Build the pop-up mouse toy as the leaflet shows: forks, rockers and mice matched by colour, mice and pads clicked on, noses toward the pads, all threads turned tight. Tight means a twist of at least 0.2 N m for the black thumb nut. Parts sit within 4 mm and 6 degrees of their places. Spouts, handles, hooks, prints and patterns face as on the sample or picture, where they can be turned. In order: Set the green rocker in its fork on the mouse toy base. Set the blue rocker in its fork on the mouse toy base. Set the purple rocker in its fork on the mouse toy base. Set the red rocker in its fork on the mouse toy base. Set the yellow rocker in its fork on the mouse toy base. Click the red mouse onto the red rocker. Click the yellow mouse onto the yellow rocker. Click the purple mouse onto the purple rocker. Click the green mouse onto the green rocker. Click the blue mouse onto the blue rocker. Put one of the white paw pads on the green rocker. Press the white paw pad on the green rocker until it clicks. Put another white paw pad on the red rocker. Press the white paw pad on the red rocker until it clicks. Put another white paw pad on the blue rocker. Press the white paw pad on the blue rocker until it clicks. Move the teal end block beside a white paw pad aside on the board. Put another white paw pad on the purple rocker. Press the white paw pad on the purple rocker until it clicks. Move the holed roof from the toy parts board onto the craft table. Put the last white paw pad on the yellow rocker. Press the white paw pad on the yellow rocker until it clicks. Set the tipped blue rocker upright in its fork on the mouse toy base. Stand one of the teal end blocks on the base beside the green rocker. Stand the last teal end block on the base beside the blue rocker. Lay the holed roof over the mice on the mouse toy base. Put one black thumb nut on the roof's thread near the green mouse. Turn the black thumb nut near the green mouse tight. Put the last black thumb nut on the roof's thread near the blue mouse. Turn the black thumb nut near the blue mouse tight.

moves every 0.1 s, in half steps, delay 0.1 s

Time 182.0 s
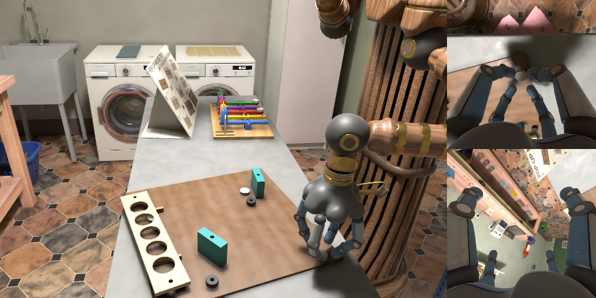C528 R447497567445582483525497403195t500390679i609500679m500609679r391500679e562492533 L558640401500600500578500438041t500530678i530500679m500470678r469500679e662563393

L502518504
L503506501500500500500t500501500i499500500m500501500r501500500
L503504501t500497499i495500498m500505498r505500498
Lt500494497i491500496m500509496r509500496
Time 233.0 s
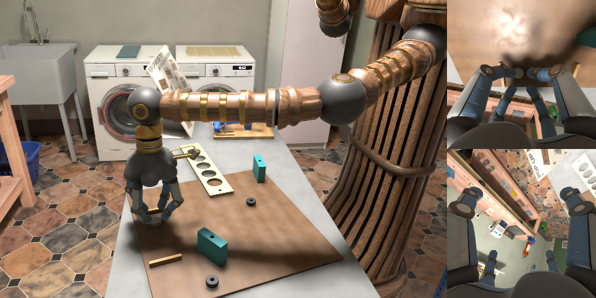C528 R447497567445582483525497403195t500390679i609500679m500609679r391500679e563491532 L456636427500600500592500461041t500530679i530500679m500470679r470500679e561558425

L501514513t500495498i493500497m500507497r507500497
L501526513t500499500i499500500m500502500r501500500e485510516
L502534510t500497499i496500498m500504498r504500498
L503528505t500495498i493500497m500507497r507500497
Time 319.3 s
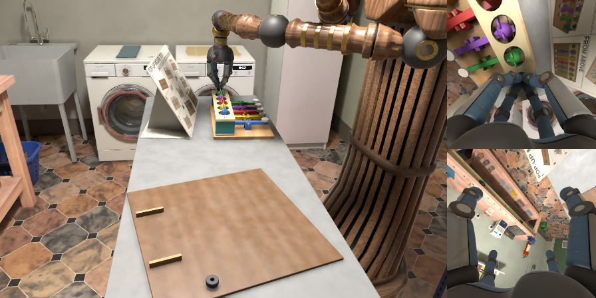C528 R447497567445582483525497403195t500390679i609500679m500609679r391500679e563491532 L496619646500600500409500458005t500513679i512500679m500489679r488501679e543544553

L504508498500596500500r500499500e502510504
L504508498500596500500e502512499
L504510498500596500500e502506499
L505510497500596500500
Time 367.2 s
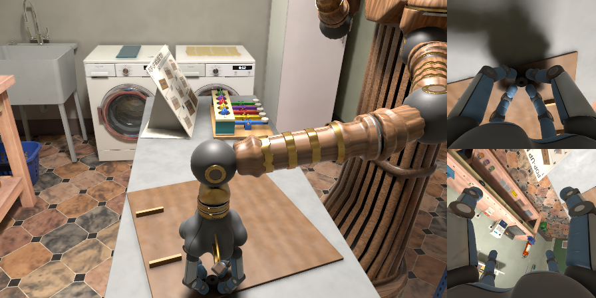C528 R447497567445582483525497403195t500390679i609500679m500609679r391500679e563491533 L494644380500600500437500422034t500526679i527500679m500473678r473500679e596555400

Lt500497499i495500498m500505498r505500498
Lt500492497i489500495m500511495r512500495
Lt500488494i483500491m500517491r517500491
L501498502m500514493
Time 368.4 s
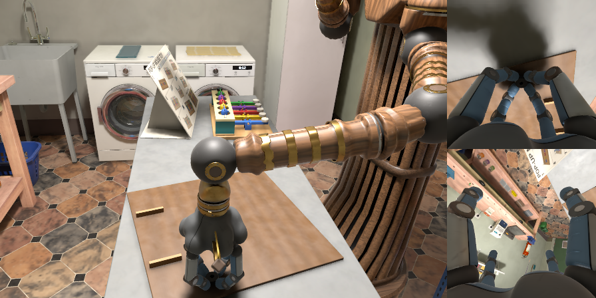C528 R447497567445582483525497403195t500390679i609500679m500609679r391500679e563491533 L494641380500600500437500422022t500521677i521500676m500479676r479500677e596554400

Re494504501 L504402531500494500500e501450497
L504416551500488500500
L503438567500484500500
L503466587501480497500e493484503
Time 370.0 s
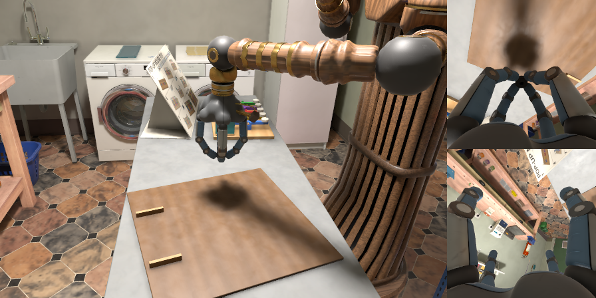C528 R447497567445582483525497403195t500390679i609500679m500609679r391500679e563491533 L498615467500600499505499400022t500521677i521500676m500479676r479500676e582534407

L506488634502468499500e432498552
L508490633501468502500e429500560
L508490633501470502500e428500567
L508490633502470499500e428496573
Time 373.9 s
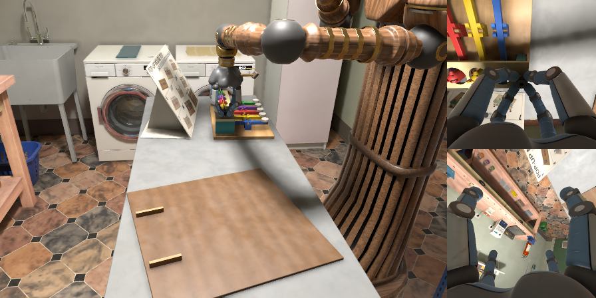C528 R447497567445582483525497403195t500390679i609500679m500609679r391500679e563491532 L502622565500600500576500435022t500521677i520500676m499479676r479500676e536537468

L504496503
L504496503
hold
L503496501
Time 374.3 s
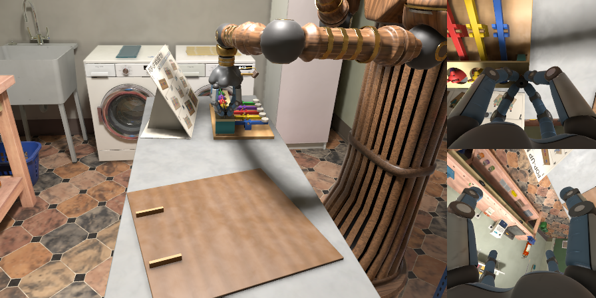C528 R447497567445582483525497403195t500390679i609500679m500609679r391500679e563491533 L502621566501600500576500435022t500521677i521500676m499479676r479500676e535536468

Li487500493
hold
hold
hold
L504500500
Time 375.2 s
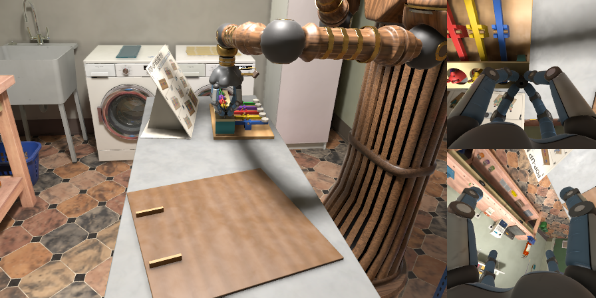C528 R447497567445582483525497403195t500390679i609500679m500609679r391500679e563491533 L502622566500600500576500435022t500521677i521500676m499479676r479500676e536537468

L500508500
L500506500
L503504501
Li487501493r512499494
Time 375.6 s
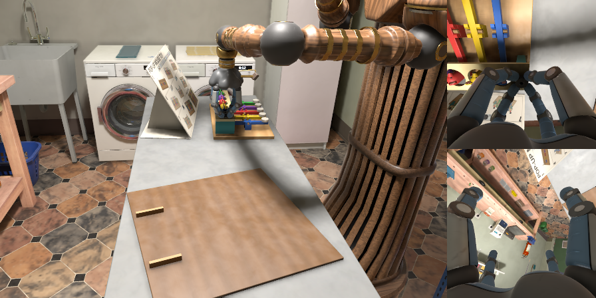C528 R447497567445582483525497403195t500390679i609500679m500609679r391500679e563491533 L502623565500600500576500435022t500521677i521500676m499479676r479500676e535538468

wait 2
Lt500496498i493501497m500506498r506500498
Lt500501500i499500500m500501500r501500500
Li501500500m500499500r499500500
Lt500502500i502500500m500498500r499500500
Li502500499m500498499r498500499
Lt500502500i502500500m500498500r498500500
Li502500500m500498500r498500500
Lt500502500m500499500
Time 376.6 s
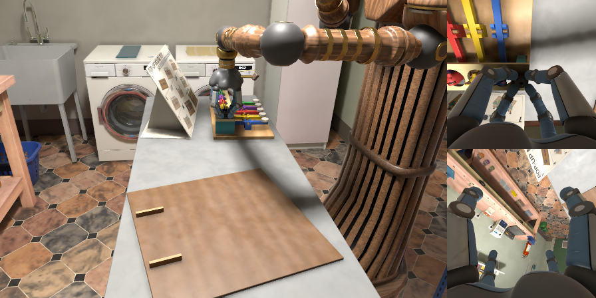C528 R447497567445582483525497403195t500390679i609500679m500609679r391500679e563491532 L502624565500600500576500435029t500524677i524500677m499476676r476500677e535538468

L503494501t500503501i503500501m500498501r497500501
L503484501t500504501i503500502m501497502r496500502
L502476499i503500502m501496502
L502476499i503500501r497500501e501482502
L501480502t500496500i496500500m500503501r504500500e501484502
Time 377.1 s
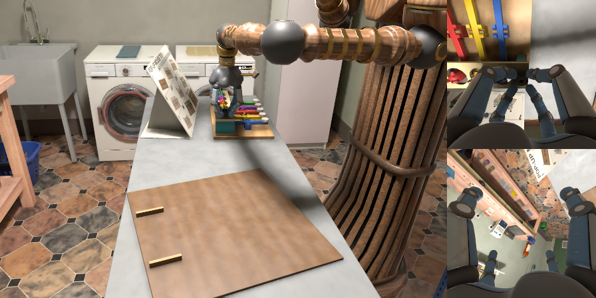C528 R447497567445582483525497403195t500390679i609500679m500609679r391500679e563491532 L502621565500600500576500435036t500528678i527500678m500473678r473500678e536537468

Le499498503
hold
Lt500496500i495500500m500505500r504500500
Lt500496500i496500500m500505500r504500500
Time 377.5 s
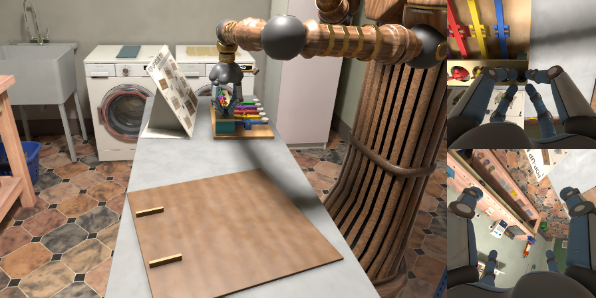C528 R447496567445582483525497403195t500390679i609500679m500609679r391500679e563491532 L502618565500600500576500435031t500525678i525500679m500475679r475500679e536534468

Li496500500m500505500r504500500
Lt500496500i495500500m500506500r505500500
Lt500496500i495500500m500506499r505500500
Lt500496500i495500500m500506499r505500500
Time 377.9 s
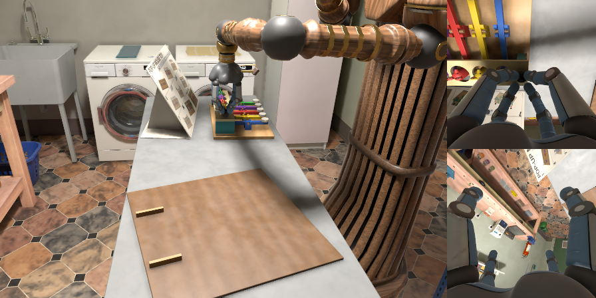C528 R447497567445582483525497403195t500390679i609500679m500609679r391500679e563491532 L502618565500600500576500435020t500520678i520500679m500481679r480500679e536534468

Lt500496501i495500500m500506500r505500500
Lt500496500i495500500r505500500
Lt500495500
Lt500497499i495500498m500504498r504500498
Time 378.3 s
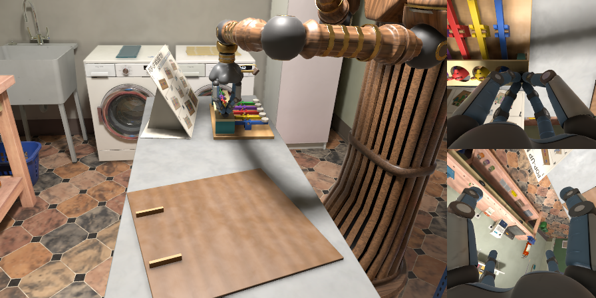C528 R447497567445582483525497403195t500390679i609500679m500609679r391500679e563491532 L502618565500600500576500435009t500515679i514500679m500487679r485500679e536534468

Lt500494497i490500495m500510495r510500495
L503502501500510500500t500499500i499500500m500501500r501500500
L503510501500524500500
L503512501500546500500
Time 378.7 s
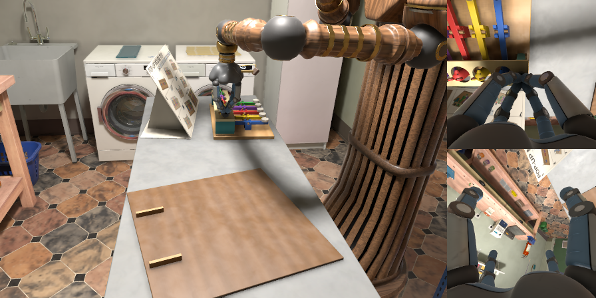C528 R447497567445582483525497403195t500390679i609500679m500609679r391500679e563491532 L502619565500600500575500434003t500512678i512500679m500489679r488500678e536535468

L502510499500572500500e499510503
L502510499498590501500e499506503
L502510499498596501500e498514501
L502510499500596500500e498516501
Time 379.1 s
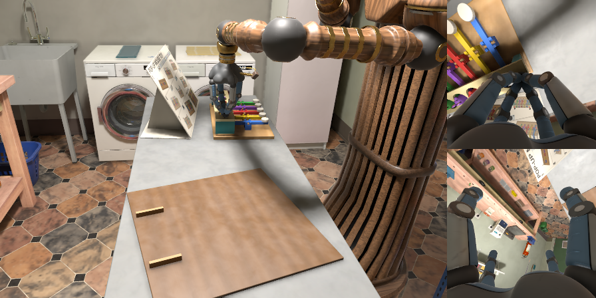C528 R447497567445582483525497403195t500390679i609500679m500609679r391500679e563492533 L502619566500600500532500405004t500513679i512500679m500489679r488501679e536536468

L502510499500596500500e499510503
L502510499498596501500e499510503
L502510499498594501500e498514501
L502510499500594500500e498514501
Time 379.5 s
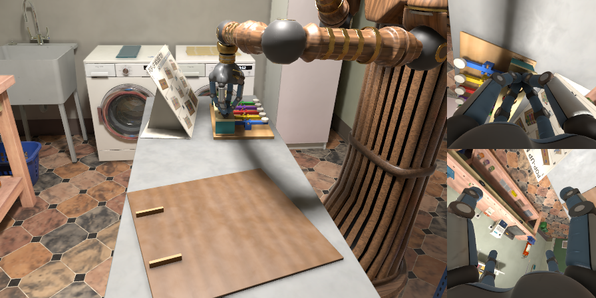C528 R447497567445582483525497403195t500390679i609500679m500609679r391500679e563492533 L502619566500600500461500408004t500513679i512500679m500489679r488501679e536537468

L502510499500596500500e499510503
L502510499498596501500e498512505
L502510499498596501500e498516501
L502510499500596500500e499514498
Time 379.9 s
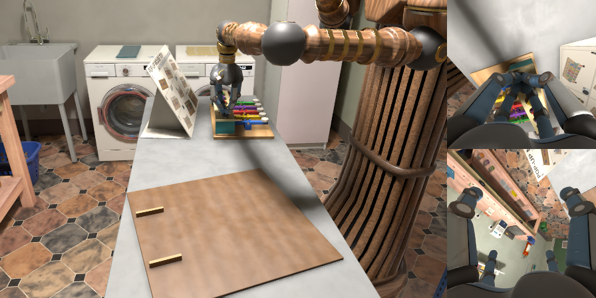C528 R447497567445582483525497403195t500390679i609500679m500609679r391500679e563492533 L502619566500600500410500457004t500513679i512500679m500489679r488501679e536538468

L502510499500594500500e500506500
L502510499500594500500e500508500
L502510499500596500500e500510500
L502510499500596500500e500510500
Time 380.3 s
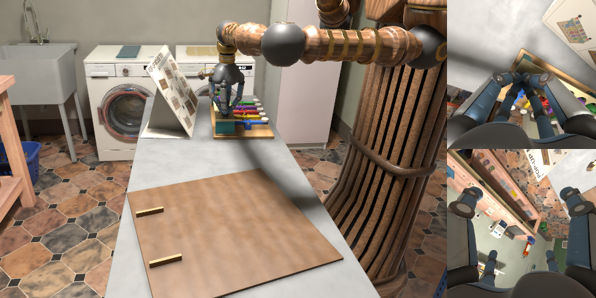C528 R447497567445582483525497403195t500390679i609500679m500609679r391500679e563491532 L502619566500600500404500528004t500513679i512500679m499489679r488501679e536538468

L502510499498592501500e499514498
L502510499500558500500e499514498
L502510499500522500500e500506500
hold
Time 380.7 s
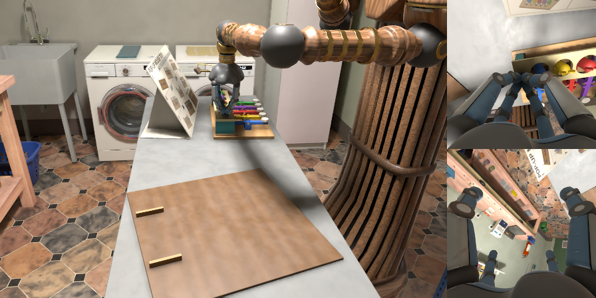C528 R447496567445582483525497403195t500390679i609500679m500609679r391500679e563490532 L502619566501600500438500578005t500513679i512500679m499489679r487501679e535539468

Lm501499500
L502510499500496500500r501499500
L502504499500484500500
L502496499500468500500
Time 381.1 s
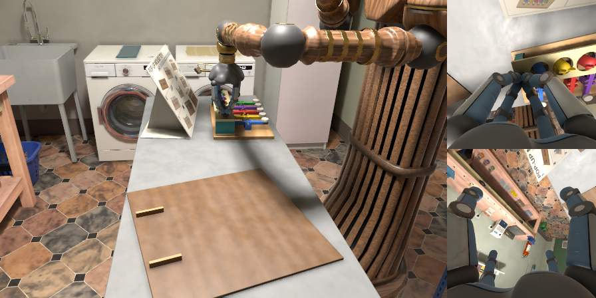C528 R447497567445582483525497403195t500390679i609500679m500609679r391500679e563491533 L502619566500600500439500579005t500513679i512500679m500488679r487501679e536539468

L502496499500444500500
L503496501500420500500e500498500
L503498501498408501500
L503498501498406501500e499496503
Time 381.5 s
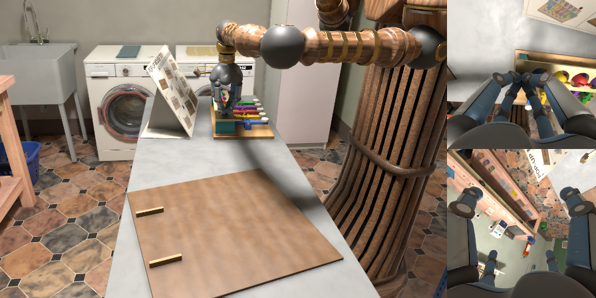C528 R447497567445582483525497403195t500390679i609500679m500609679r391500679e563491533 L502619565501600500412500548006t500513679i513500680m500487679r487500680e536539467

L503498501500408500500
L501498502501408502500e500498500
L501500502500406500500e499496503
Re489508505 L503498501500406500500
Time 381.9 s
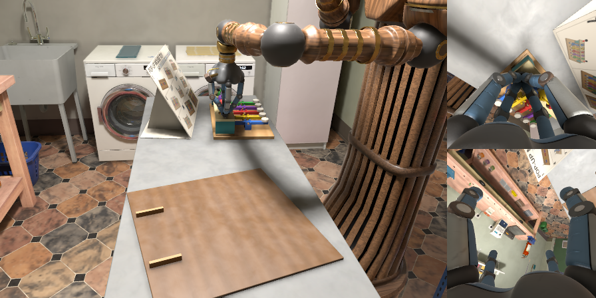C528 R447497567445582483525497403195t500390679i609500679m500609679r391500679e563491532 L502619565500600500402500478006t500513679i513500680m500487679r487500680e536538468

L503500501500408500500e501494502
L503500501500408500500
L502496499500408500500
L503498501500408500500e499496503
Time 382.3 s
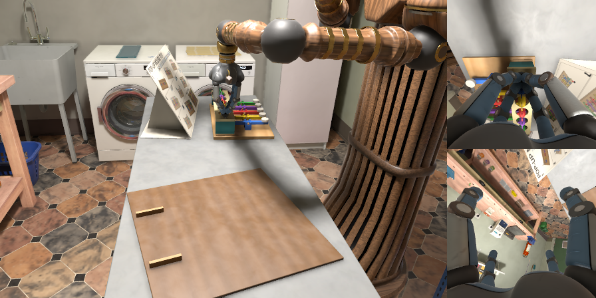C528 R447497567445582483525497403195t500390679i609500679m500609679r391500679e563492533 L502618565500600500441500419006t500513679i513500680m500487679r487500680e536536468

L503500501500406500500
L503500501500406500500e499498503
L503500501500408500500
L501498502500408500500i499500499e499498503
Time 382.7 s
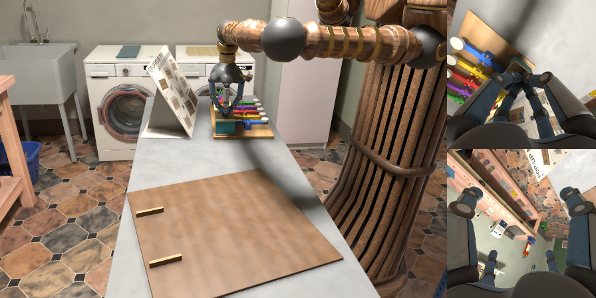C528 R447497567445582483525497403195t500390679i609500679m500609679r391500679e563491532 L502619565500600500509500400006t500513679i513500680m500487679r487500680e536535468

L501498502500408500500
L503498501500406500500e500492504
L503500501500406500500
L502498499500408500500e500498500
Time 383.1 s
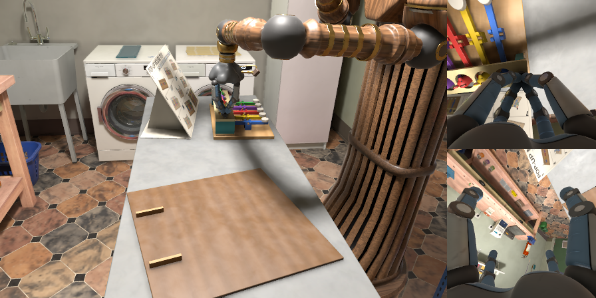C528 R447497567445582483525497403195t500390679i609500679m500609679r391500679e563492532 L502619566500600500572500431006t500513679i513500679m500487679r487500680e536533468

L502498499500408500500
L502500499500408500500e500496500
L503500501500414500500
L501504502501456502500
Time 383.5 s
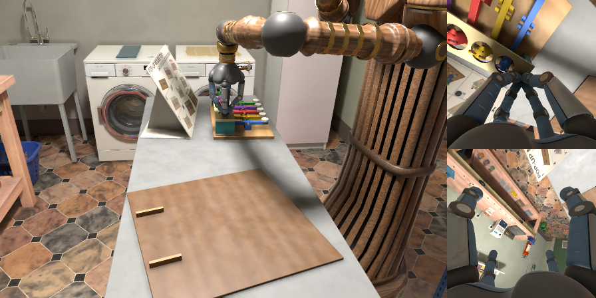C528 R447497567445582483525497403195t500390679i609500679m500609679r391500679e563491532 L502619565500600500600500495006t500513679i513500679m500487679r487500680e536532469

L501512502500510500500e499506503
L503510501500554500500e498512501
L503512501500582500500e499516498
L503512501500594500500m500501500e499516498
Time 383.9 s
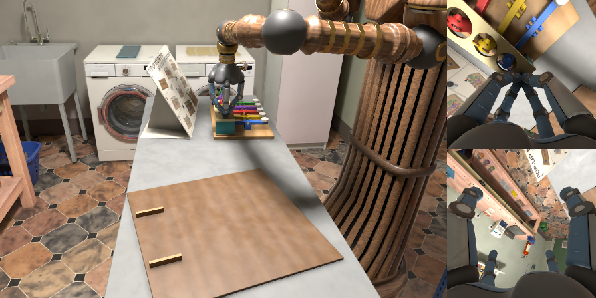C528 R447496567445582483525497403195t500390679i609500679m500609679r391500679e563491532 L502619565500600500600500497006t500513679i513500679m500487679r488500679e536532469

L503510501499596498500e499516498
L503512501499596498500e498516501
L503512501500596500500m500502499r501499499e499516498
L504512500500596500500e499518498
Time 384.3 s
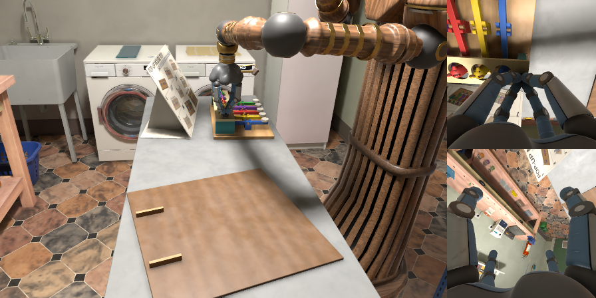C528 R447497567445582483525497403195t500390679i609500679m500609679r391500679e563492532 L502619566500600500574500432006t500513679i513500679m500488679r488501679e536533469

L504510500499594498500e498516501
L502510499499594498500e498516501
L502510499498596501500r501499500e498516501
L504510498498596501500i499500500e498518501
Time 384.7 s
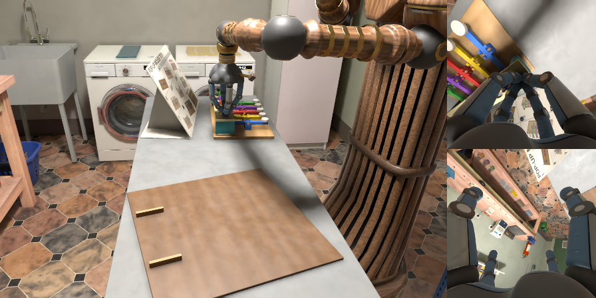C528 R447497567445582483525497403195t500390679i609500679m500609679r391500679e563491532 L502619566500600501511501401006t500513679i513500679m500488679r488501679e536535468

L502510499498596501500e498514501
L502510499500596500500i498500500e499510503
L502510499499594498500e500510500
L502510499498594501500e498518501
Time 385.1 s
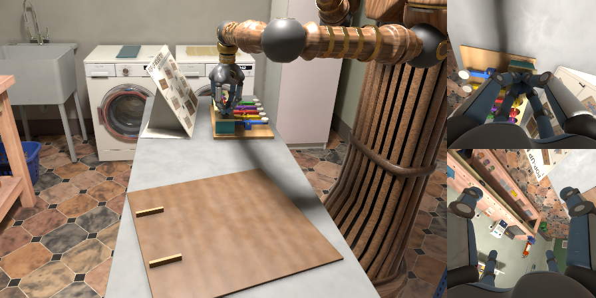C528 R447497567445582483525497403195t500390679i609500679m500609679r391500679e563492532 L502619566500600501443500418006t500513679i512500679m500488679r488501679e536536468

L502510499498596501500e499514498
L502512499500596500500i499501500m500501500e500508500
L502512499500594500500e500510500
L500510500500594500500e499516498
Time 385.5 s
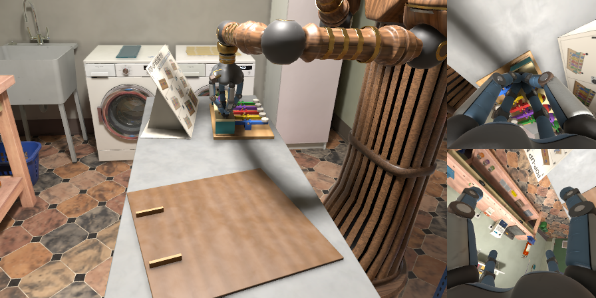C528 R447497567445582483525497403195t500390679i609500679m500609679r391500679e563492532 L502619566500600500403500476006t500513679i512499679m500488679r487500679e536537468

L500512500500596500500e499518498
L502512499500596500500i499502499e500510500
L502512499500596500500e500510500
L500512500500590500500e499516498
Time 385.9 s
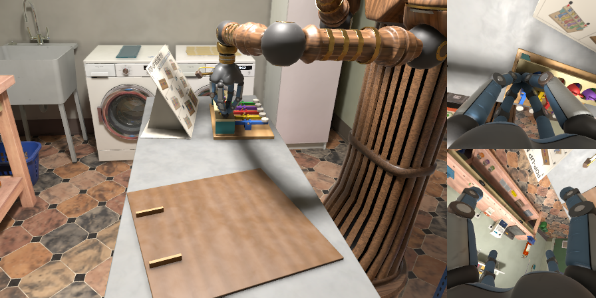C528 R447497567445582483525497403195t500390679i609500679m500609679r391500679e563492533 L502619565500600500407500537006t500513679i512499679m499488679r487500679e536538468

L500510500500558500500i499501500m501501500e499514498
L502510499501522502500i499500500
hold
Li500499500
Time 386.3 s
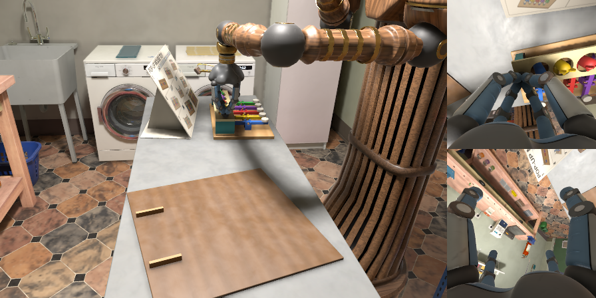C528 R447497567445582483525497403195t500390679i609500679m500609679r391500679e563491532 L502619565500600500439500579005t500513679i512501679m499488679r487501679e535539468

Lm501501499
L501504502500488500500m502501499
L500496500500470500500
L502496499500444500500m501501500e500498500
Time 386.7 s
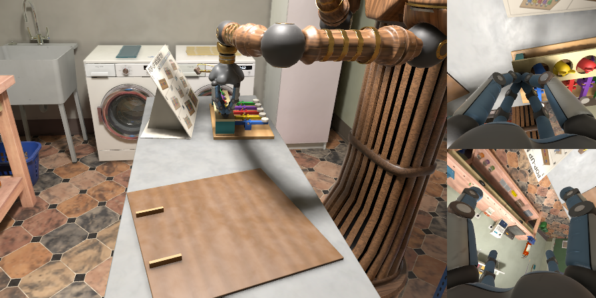C528 R447497567445582483525497403195t500390679i609500679m500609679r391500679e563491532 L502619566500600500436500577006t500513679i512500679m500488679r488500679e536539468

L503496501498420501500m500501500
L504496503498410501500e500492504
L503498501500408500500
L503498501500406500500e500498500
